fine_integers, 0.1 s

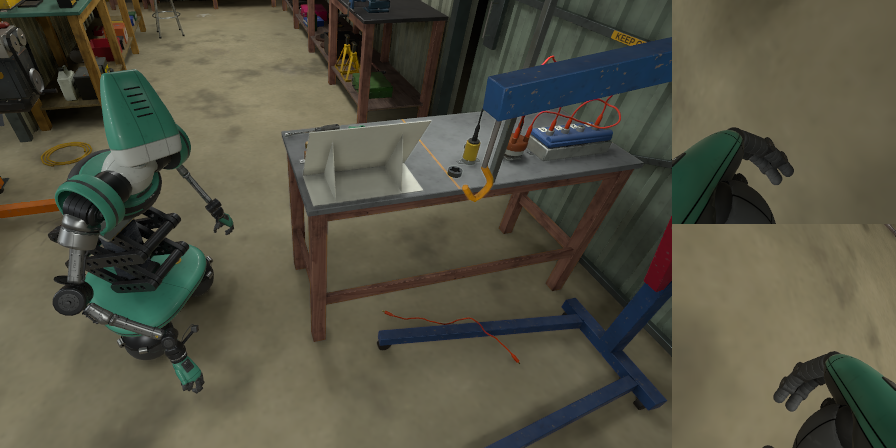R 463 -381 236, -24 -14 -96, 94 -27 -19, 40, tips 15 19 124, 24 75 125, 6 75 125, -10 40 66, -21 39 60. L 151 438 211, -51 -1 -86, -70 -58 42, 46, tips 15 -16 124, 24 -78 126, 7 -77 126, -10 -40 66, -21 -39 59. Base. Camera 1150 -956 1679, -19 73 -66, 96 27 3
46257,-38143,23640,-24423,-18721,4312,4042,1516,1916,12394,2364,7463,12536,649,7453,12505,-961,4042,6564,-2062,3913,5952,15134,43826,21051,24973,-12819,-6778,4617,1505,-1634,12448,2356,-7753,12581,682,-7749,12573,-980,-4003,6609,-2124,-3924,5935,0,0,0

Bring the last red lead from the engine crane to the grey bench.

46248,-38148,23613,-24423,-18722,4310,4064,1529,1897,12395,2372,7442,12568,603,7450,12508,-965,4043,6569,-2036,3914,5936,15130,43824,21045,24970,-12819,-6785,4616,1539,-1579,12458,2354,-7772,12582,681,-7695,12567,-984,-4019,6573,-2148,-3968,5900,4042,-3464,601
